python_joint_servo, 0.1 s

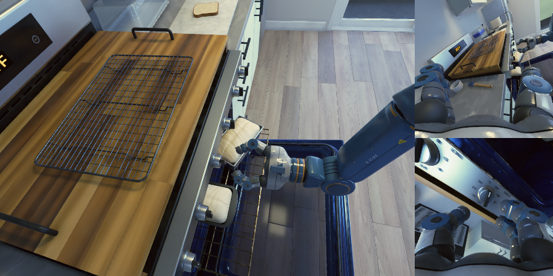R joints 88 51 16 115 98 73 48, 356 -487 318, 100 3 -2, -4 83 -56, 42, tips 0 -33 116, 15 32 117, -15 32 117. L joints 10 12 -10 133 79 72 -85, 397 100 576, 35 -93 -7, -86 -29 -41, 115, tips 0 72 116, 15 -71 117, -15 -71 117. Torso joints 192. Camera 311 -215 827, 25 -53 -81, -96 -26 -12
right.servo_j([1.530, 0.892, 0.287, 2.016, 1.710, 1.281, 0.846])
right.gripper.move(0.042)
right.move_thumb(0.000, -0.033, 0.116)
right.move_index(0.015, 0.032, 0.117)
right.move_middle(-0.015, 0.032, 0.117)
left.servo_j([0.182, 0.203, -0.174, 2.325, 1.385, 1.257, -1.475])
left.gripper.move(0.115)
left.move_thumb(0.000, 0.072, 0.116)
left.move_index(0.015, -0.071, 0.117)
left.move_middle(-0.015, -0.071, 0.117)
torso.move(0.192)

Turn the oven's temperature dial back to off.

right.servo_j([1.519, 0.924, 0.306, 1.996, 1.740, 1.275, 0.935])
right.move_index(0.015, 0.032, 0.118)
right.move_middle(-0.015, 0.032, 0.118)
